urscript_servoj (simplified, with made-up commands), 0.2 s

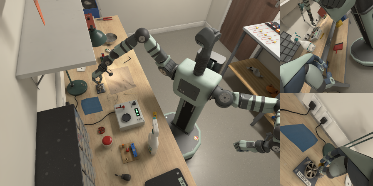R joints 163 29 -44 102 -5 -10 -18, 422 -572 90, 0 0 -100, 85 -53 0, 7, tips 13 27 104, 20 46 106, 5 46 105, -8 36 47. L joints 57 116 139 111 84 -54 -149, 249 429 115, -1 0 -100, -34 94 0, 6, tips 14 -26 90, 15 -53 92, 5 -36 63, -9 -34 56. Torso joints 668. Base. Camera 924 238 1115, -48 -39 -79, -65 76 2
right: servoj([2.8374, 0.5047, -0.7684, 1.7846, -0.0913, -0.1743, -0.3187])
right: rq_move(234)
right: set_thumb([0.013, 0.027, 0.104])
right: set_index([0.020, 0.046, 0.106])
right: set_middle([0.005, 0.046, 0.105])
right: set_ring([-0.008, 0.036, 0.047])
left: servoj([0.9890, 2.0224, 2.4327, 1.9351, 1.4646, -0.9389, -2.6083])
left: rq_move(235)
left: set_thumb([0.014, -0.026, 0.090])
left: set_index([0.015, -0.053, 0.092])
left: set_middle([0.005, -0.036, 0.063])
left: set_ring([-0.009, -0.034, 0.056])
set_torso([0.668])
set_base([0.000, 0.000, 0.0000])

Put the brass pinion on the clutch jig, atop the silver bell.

right: servoj([2.8212, 0.5124, -0.7804, 1.7853, -0.1116, -0.1544, -0.3210])
right: rq_move(255)
right: set_thumb([0.013, 0.035, 0.102])
right: set_index([0.019, 0.041, 0.105])
right: set_middle([0.005, 0.041, 0.103])
right: set_ring([-0.008, 0.035, 0.047])
left: rq_move(237)
left: set_index([0.014, -0.053, 0.092])
left: set_middle([0.005, -0.036, 0.062])
set_base([0.000, 0.000, 0.0001])
